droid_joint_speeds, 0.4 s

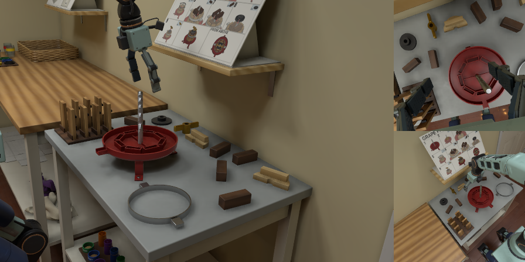R joints -6 12 -14 108 7 46 -13, 525 -44 236, 25 1 -97, 2 -100 0, 123. Torso joints 295. Base. Camera 19 -1106 550, 51 77 -37, 84 -54 5

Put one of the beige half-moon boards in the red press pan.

[0.30, 0.46, 0.28, 0.02, 0.48, -0.90, -0.52, 0.22, 0.000, 0.000, 0.000, 0.000]
